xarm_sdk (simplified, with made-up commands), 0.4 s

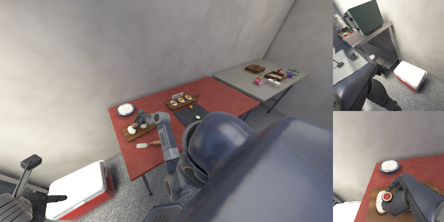R 537 -297 70, 42 57 -71, 81 -59 0, 16, tips 15 25 124, 15 68 125, 6 44 68, -10 41 61, -22 40 56. L 433 131 173, 18 -21 -96, -73 -68 1, 96, tips 15 12 123, 21 -106 124, 4 -106 125, -13 -107 122, -28 -104 102. Base. Head -51 43. Camera 85 -65 623, 46 -57 -68, -78 -63 0
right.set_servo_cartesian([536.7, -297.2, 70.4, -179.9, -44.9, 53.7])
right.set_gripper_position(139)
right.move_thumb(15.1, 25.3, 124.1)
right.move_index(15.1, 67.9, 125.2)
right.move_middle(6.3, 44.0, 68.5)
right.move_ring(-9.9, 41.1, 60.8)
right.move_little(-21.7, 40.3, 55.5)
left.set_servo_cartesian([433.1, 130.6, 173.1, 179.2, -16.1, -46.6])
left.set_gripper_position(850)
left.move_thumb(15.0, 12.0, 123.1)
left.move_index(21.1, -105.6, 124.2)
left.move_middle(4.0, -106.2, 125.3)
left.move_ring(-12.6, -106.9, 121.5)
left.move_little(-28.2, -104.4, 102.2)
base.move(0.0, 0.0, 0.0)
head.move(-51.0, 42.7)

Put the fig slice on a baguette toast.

right.set_servo_cartesian([548.2, -281.9, 55.1, -180.0, -44.9, 53.7])
right.set_gripper_position(7)
right.move_thumb(15.3, 29.4, 123.6)
right.move_index(15.3, 64.4, 124.5)
right.move_middle(6.2, 44.0, 69.0)
right.move_ring(-10.0, 40.8, 61.4)
right.move_little(-21.4, 40.4, 55.5)
left.set_servo_cartesian([433.1, 130.5, 173.1, 179.3, -16.1, -46.6])
